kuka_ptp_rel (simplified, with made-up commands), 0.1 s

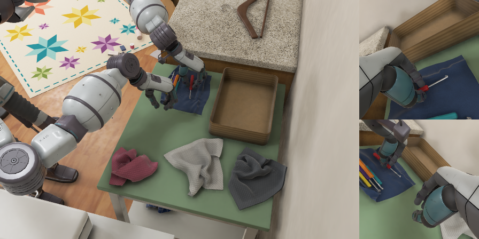R joints 104 36 -80 113 -132 73 -123, 718 16 106, 1 0 -100, 93 37 1, 13, tips 22 41 153, 30 75 154, 6 75 154. L joints 97 50 -76 106 41 -74 69, 794 218 40, 0 -1 -100, -99 -17 1, 9, tips 21 -42 154, 30 -70 155, 5 -72 155. Torso joints 400. Camera 1004 -855 1079, -16 63 -76, 97 23 -1

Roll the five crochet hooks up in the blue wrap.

R: GRIP(13.0)
L: PTP_REL {A1 0.04, A2 -0.05, A3 0.04, A4 -0.04, A5 0.05, A6 -0.05, A7 -0.05}
L: GRIP(0.0)
